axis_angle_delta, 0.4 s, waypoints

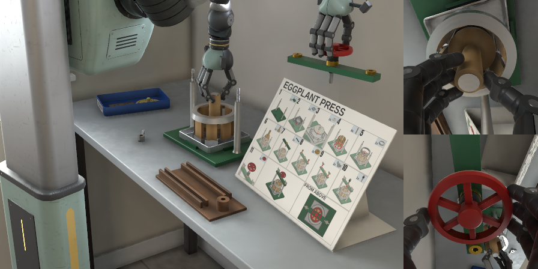R 583 -323 363, 0 1 -100, -100 0 0, 93, tips 0 -57 145, 23 48 146, 0 54 146, -23 50 147. L 508 26 163, -3 4 -100, 87 -49 -5, 29, tips 0 23 145, 23 -16 145, 0 -24 147, -23 -15 146. Base. Camera -758 -1177 780, 65 65 -39, 71 -71 0

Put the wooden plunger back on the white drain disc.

right position: -0.1 0.1 0.4; rotation: 0.29 -0.96 -0.02 0.1; gripper: 7.8; thumb: 0.0 3.9 -0.4; index: 0.0 -2.0 -0.1; middle: 0.0 -2.1 -0.1; ring: 0.0 -2.0 -0.1
left position: -0.1 0.0 -2.2; rotation: -0.42 -0.91 0.01 0.2; gripper: 1.4; thumb: 0.0 -0.6 -0.2; index: 0.0 0.0 0.0; middle: 0.0 1.1 -0.3; ring: 0.0 -0.1 0.0
base: 0.0 0.0 0.0
